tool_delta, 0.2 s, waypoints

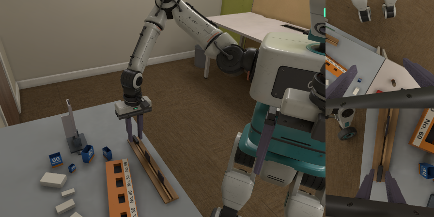R -99 652 786, 1 100 0, -89 1 -45, 30. L 255 359 318, 0 100 0, 89 0 -45, 128. Base. Camera 1438, 1 55 84, 100 -2 0

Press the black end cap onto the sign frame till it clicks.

R500500506499499499500 L500500500 B499500500
